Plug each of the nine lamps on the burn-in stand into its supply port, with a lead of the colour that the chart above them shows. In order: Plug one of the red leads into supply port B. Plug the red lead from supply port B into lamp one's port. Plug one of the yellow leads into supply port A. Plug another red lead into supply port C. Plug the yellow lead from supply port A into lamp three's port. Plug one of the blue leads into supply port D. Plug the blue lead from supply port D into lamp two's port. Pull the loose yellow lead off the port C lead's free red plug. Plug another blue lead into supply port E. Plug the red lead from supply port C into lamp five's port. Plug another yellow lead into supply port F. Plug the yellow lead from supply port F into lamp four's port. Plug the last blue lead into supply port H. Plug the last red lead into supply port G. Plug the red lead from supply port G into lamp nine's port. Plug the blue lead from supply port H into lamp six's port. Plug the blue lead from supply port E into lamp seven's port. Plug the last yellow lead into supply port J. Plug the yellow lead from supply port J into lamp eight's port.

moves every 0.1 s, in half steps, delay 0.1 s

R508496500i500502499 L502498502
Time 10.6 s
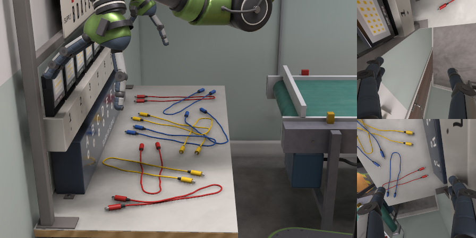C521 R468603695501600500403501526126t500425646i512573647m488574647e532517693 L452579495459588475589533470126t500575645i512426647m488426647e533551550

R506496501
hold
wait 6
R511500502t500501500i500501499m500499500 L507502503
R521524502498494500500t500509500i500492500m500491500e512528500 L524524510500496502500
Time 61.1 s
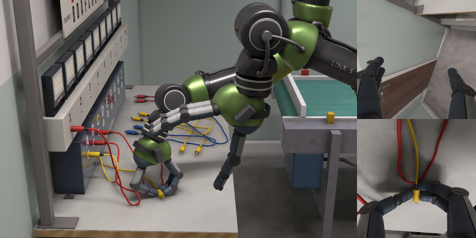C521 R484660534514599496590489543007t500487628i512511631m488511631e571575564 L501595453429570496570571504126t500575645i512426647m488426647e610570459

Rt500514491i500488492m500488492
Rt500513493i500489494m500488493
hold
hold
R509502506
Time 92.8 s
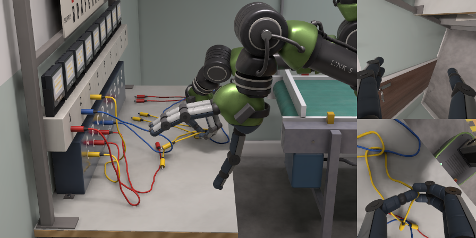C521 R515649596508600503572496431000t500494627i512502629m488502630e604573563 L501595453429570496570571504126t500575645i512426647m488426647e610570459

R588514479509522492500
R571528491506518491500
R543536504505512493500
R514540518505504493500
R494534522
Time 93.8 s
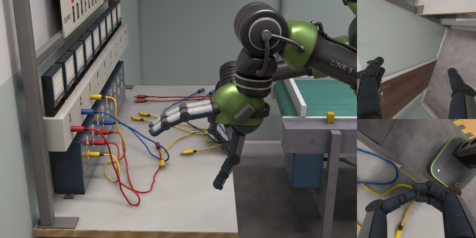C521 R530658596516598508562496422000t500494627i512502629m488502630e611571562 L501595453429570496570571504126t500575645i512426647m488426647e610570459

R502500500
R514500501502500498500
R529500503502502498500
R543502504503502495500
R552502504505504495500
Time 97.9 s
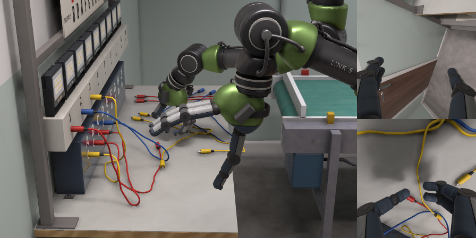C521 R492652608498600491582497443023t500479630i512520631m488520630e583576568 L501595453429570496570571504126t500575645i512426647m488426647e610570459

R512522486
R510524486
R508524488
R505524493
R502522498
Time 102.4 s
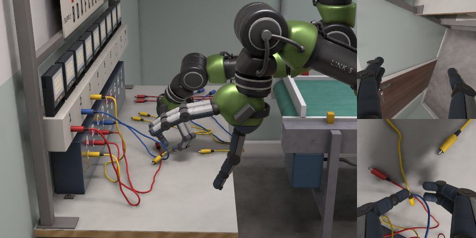C521 R491653585498600492581497442024t500479629i512519631m488519631e589575567 L501595453429570496570571504126t500575645i512426647m488426647e610570459

hold
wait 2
R502498500
R501500506
R501506516500498500500
R501510526500496500500
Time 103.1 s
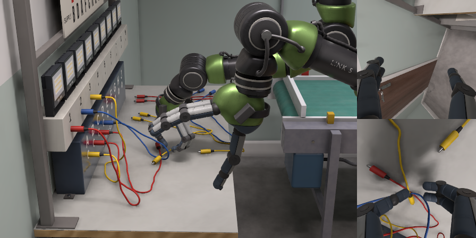C521 R490653585498600492582497442024t500479629i512519631m488519631e589575567 L501595453429570496570571504126t500575645i512426647m488426647e610570459

R502512532502494498500
R501514526
R501518516500496500500
R501522506
R500522502
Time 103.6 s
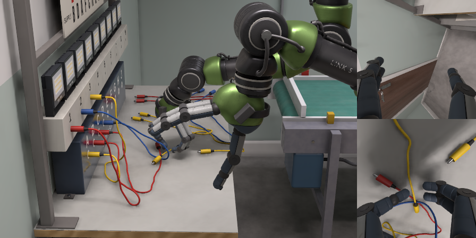C521 R490657590499600491584496445024t500479629i512519631m488519631e586576567 L501595453429570496570571504126t500575645i512426647m488426647e610570459

R502518500t500505500i500495500m500495500
R502512500
R502508500t500505500i500495500m500495500
Rt500505500i500495500m500495500
Rt500505500i500495500m500495500
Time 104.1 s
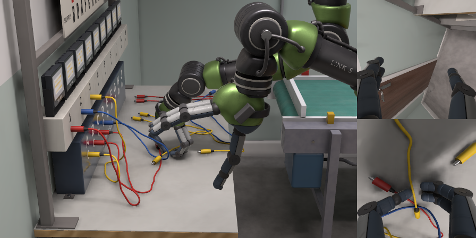C521 R490660590498600492584497445014t500484629i512515631m488515631e585576567 L501595453429570496570571504126t500575645i512426647m488426647e610570459

Rt500505500i500495500m500495500
Rt500505501i500495500m500495500
Rt500504501i500495500m500495500
Rt500504501i500495500m500495500
Rt500505500i500494500m500494500
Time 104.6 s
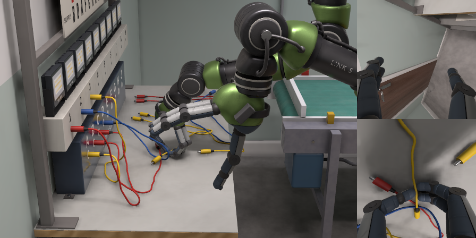C521 R490660590498600492584497445001t500490630i512508631m488508631e585576567 L501595453429570496570571504126t500575645i512426647m488426647e610570459

Rt500506499i500494499m500494499
Rt500501499i500494499m500493499
Rt500508495i500494496m500494496
Rt500514490i500490492m500489492
Rt500519486i500487490m500487490
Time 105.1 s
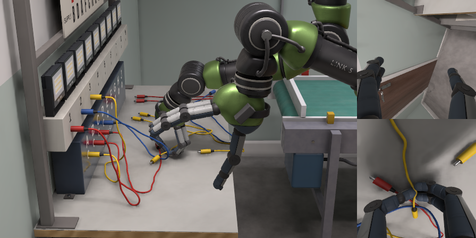C521 R490660590498600492584497445000t500490630i512504632m488504632e585576567 L501595453429570496570571504126t500575645i512426647m488426647e610570459

hold
Rt500516489
Ri500489493
Rt500514490
R502498500
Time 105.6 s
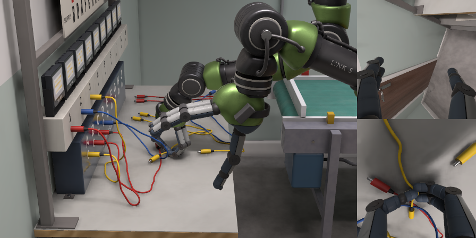C521 R490660590499600492584497445000t500494628i512502629m488504630e585576567 L501595453429570496570571504126t500575645i512426647m488426647e610570459

R502486502
R504472501
R509454506504500497500
R518446509506500497500
R535450502507502495500
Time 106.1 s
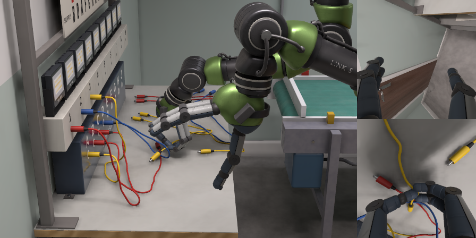C521 R491655591499600492584496445000t500494628i512502629m488503630e587576567 L501595453429570496570571504126t500575645i512426647m488426647e610570459

R555462492509504494500
R571478476511508492500
R577492465513510492500
R575502455511510492500
R574508449509510492500
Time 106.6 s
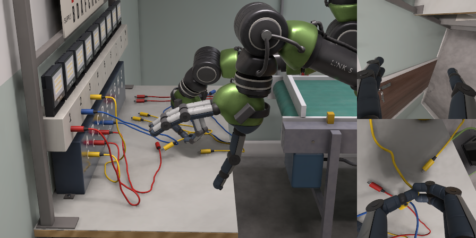C521 R502649588503600499581497442000t500494628i512502629m488503630e598574565 L501595453429570496570571504126t500575645i512426647m488426647e610570459

R570512448507510495500
R564516451505510495500
R534522475504500497500
R497530507500490498500
R471532528498484500500
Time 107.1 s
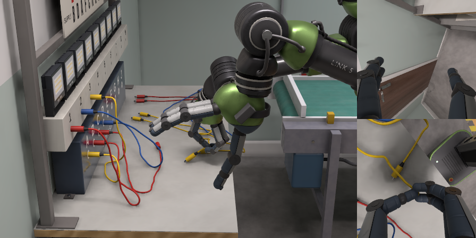C521 R516653579507600505578497437000t500494628i512502629m488503630e609572569 L501595453429570496570571504126t500575645i512426647m488426647e610570459

R462528536498482500500
R473518528
R485508515
hold
R500500502500498502500
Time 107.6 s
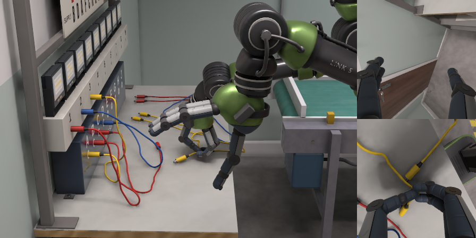C521 R510657584507600504583496445000t500494628i512502629m488503630e603574566 L500595453429570496570571504126t500575645i512426647m488426647e610570459

hold
hold
hold
R495500505
R488502510i500490494m500489493
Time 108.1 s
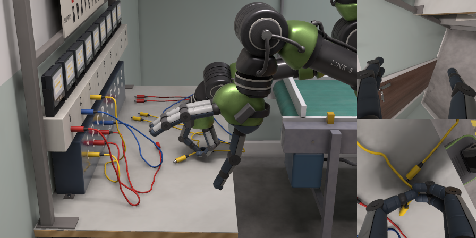C521 R510658584507600504584497445000t500494628i512502629m488503630e603574566 L501595453429570496570571504126t500575645i512426647m488426647e610570459

R483502516t500507494i500496497m500495496
R484502513t500495499i500508500m500507499
Rt500486502i500517502m500513501
R497500505t500484503i500518503m500515502
Rt500486503i500515502m500514502
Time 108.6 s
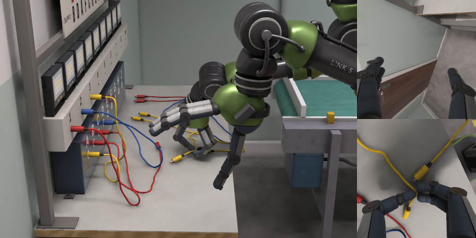C521 R507658586507600504584497445007t500487628i512511630m488511630e600574566 L501595453429570496570571504126t500575645i512426647m488426647e610570459

Rt500495501i500506500m500507500
R502498500i500501500
R500492500t500501500m500499500
R500476500i500499500m500499500
R501462504500506500500
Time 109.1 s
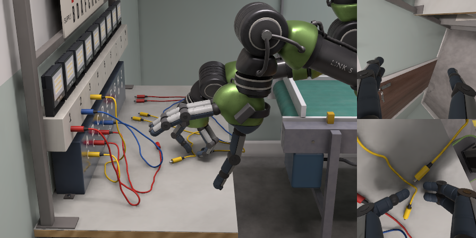C521 R507657587507600504584497445024t500479630i512520631m488520630e600574566 L501595453429570496570571504126t500575645i512426647m488426647e610570459

R501458528498526500500
R500466555496550503500
R500480584496572503500
R498490598496586503500
R498496608499594504500
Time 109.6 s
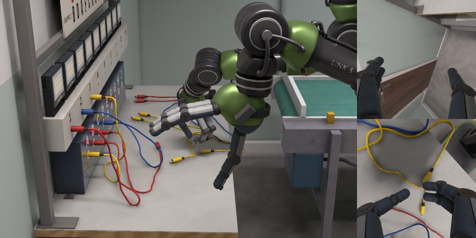C521 R507651597506600500563496423023t500479630i512520631m488519630e598574565 L501595453429570496570571504126t500575645i512426647m488426647e610570459

R496496611499598504500
R499498612501598504500
R499496612501598504500
R498498610503598506500
R498496610503598506500
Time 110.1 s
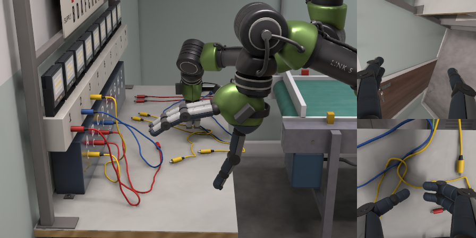C521 R506650620500600495496495400023t500479630i512520631m488519630e583576568 L501595453429570496570571504126t500575645i512426647m488426647e610570459

R498498610505598505500
R498496610505598503500
R498496610505598503500
R500496608505598503500
R499496604507594503500
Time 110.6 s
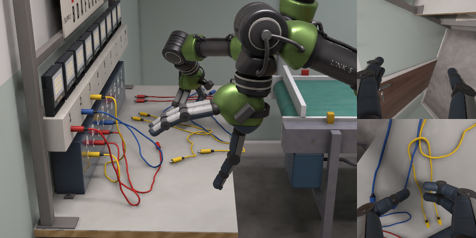C521 R505650644494600500429496429023t500479630i512520631m488519630e565573581 L501595453429570496570571504126t500575645i512426647m488426647e610570459

R500496596506588501500
R501494579504572499500
R501494559504554499500
R502496532502530500500
hold
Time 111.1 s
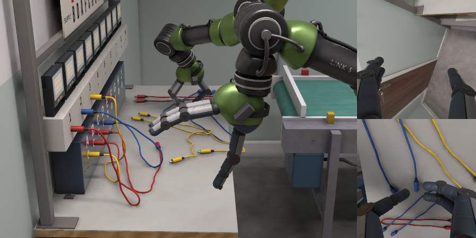C521 R504650663495600506403497478023t500479630i512520631m488519630e550564599 L501595454429570496570571504126t500575645i512426647m488426647e610570459

hold
hold
R500510500
R500524500500500502500
R500534500
